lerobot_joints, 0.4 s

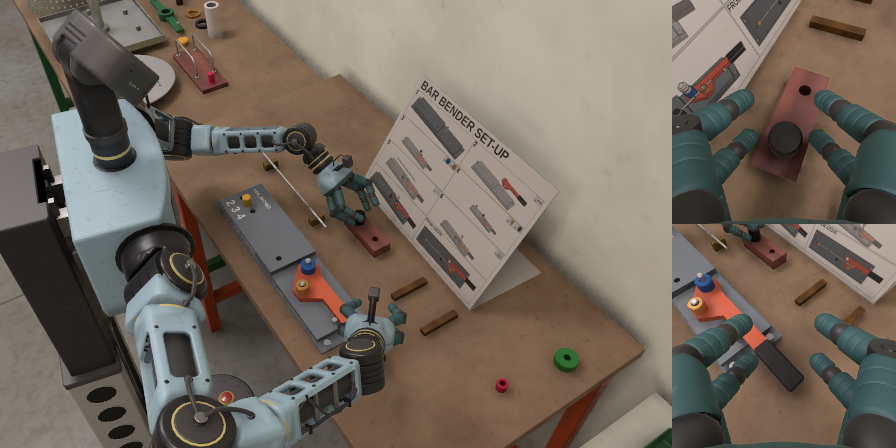R joints 42 105 -66 126 148 -31 11, 407 -264 164, 43 70 -57, 85 -53 0, 47, tips 19 -32 131, 19 31 131, -19 30 131, -19 -31 131. L joints 20 33 -30 100 -114 53 -124, 537 75 62, 42 -69 -58, -85 -52 0, 45, tips 19 31 131, 19 -31 131, -19 -30 131, -19 30 131. Torso joints 767. Base. Camera 84 -869 1145, 26 63 -73, 93 -38 0
{"right_j1.pos": 42.4, "right_j2.pos": 105.0, "right_j3.pos": -65.6, "right_j4.pos": 126.4, "right_j5.pos": 148.2, "right_j6.pos": -30.7, "right_j7.pos": 10.8, "right_grip.pos": 42, "right_thumb_x.pos": 18.6, "right_thumb_y.pos": -31.7, "right_thumb_z.pos": 131.3, "right_index_x.pos": 18.6, "right_index_y.pos": 31.3, "right_index_z.pos": 131.2, "right_middle_x.pos": -18.6, "right_middle_y.pos": 30.2, "right_middle_z.pos": 130.5, "right_ring_x.pos": -18.6, "right_ring_y.pos": -30.6, "right_ring_z.pos": 130.6, "left_j1.pos": 20.0, "left_j2.pos": 32.7, "left_j3.pos": -30.4, "left_j4.pos": 100.1, "left_j5.pos": -113.6, "left_j6.pos": 52.5, "left_j7.pos": -124.4, "left_grip.pos": 40, "left_thumb_x.pos": 18.5, "left_thumb_y.pos": 30.7, "left_thumb_z.pos": 131.4, "left_index_x.pos": 18.6, "left_index_y.pos": -30.7, "left_index_z.pos": 131.2, "left_middle_x.pos": -18.6, "left_middle_y.pos": -30.4, "left_middle_z.pos": 130.9, "left_ring_x.pos": -18.6, "left_ring_y.pos": 29.8, "left_ring_z.pos": 130.6, "t1.pos": 767.4, "forward.pos": 0.0, "left.pos": 0.0, "turn_left.pos": 0.0}

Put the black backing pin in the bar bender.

{"right_j1.pos": 42.4, "right_j2.pos": 105.0, "right_j3.pos": -65.6, "right_j4.pos": 126.4, "right_j5.pos": 148.2, "right_j6.pos": -30.8, "right_j7.pos": 10.8, "right_grip.pos": 42, "right_thumb_x.pos": 18.6, "right_thumb_y.pos": -31.5, "right_thumb_z.pos": 131.3, "right_index_x.pos": 18.6, "right_index_y.pos": 31.6, "right_index_z.pos": 131.1, "right_middle_x.pos": -18.6, "right_middle_y.pos": 30.1, "right_middle_z.pos": 130.5, "right_ring_x.pos": -18.6, "right_ring_y.pos": -30.5, "right_ring_z.pos": 130.6, "left_j1.pos": 19.9, "left_j2.pos": 32.4, "left_j3.pos": -30.7, "left_j4.pos": 99.6, "left_j5.pos": -113.9, "left_j6.pos": 52.1, "left_j7.pos": -124.7, "left_grip.pos": 40, "left_thumb_x.pos": 18.5, "left_thumb_y.pos": 31.0, "left_thumb_z.pos": 131.4, "left_index_x.pos": 18.6, "left_index_y.pos": -30.6, "left_index_z.pos": 131.2, "left_middle_x.pos": -18.6, "left_middle_y.pos": -18.4, "left_middle_z.pos": 131.9, "left_ring_x.pos": -18.6, "left_ring_y.pos": 19.8, "left_ring_z.pos": 132.6, "t1.pos": 767.4, "forward.pos": 0.0, "left.pos": 0.0, "turn_left.pos": 0.0}
